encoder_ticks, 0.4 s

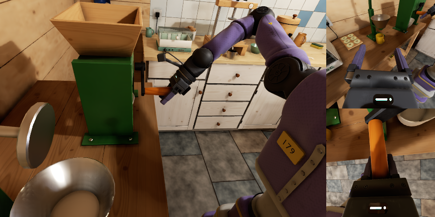R joints 25 114 -42 131 -110 26 50, 326 -306 172, 63 11 -77, 0 -99 -15, 31. L joints -30 33 72 116 133 -82 113, 218 317 263, 73 -68 -7, -68 -71 -17, 68. Torso joints 400. Camera 414 183 521, -14 -77 -62, -99 11 9
2335,3341,1568,3540,795,2338,2611,31,1702,2419,2867,3365,3557,1116,3336,68,400

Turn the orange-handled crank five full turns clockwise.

2440,3444,1712,3494,1225,2489,2330,0,1701,2416,2868,3370,3556,1117,3337,68,401
